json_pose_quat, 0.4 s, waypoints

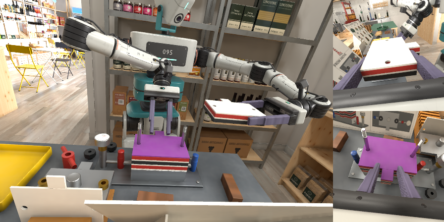R 476 -87 976, 70 -12 -71, -18 -98 0, 46. L 539 170 1073, -19 -97 -17, -98 19 0, 110. Base. Camera 955 -232 1265, -87 29 -39, 26 96 12
{"right": {"position": [0.476, -0.087, 0.976], "rotation": [0.033, 0.920, -0.083, 0.381], "gripper": 0.046}, "left": {"position": [0.539, 0.170, 1.073], "rotation": [0.495, 0.486, -0.592, 0.410], "gripper": 0.110}, "base": [0.000, 0.000, 0.000]}

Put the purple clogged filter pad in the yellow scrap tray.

{"right": {"gripper": 0.006}, "left": {"position": [0.538, 0.170, 1.074], "rotation": [0.497, 0.485, -0.590, 0.412], "gripper": 0.100}}
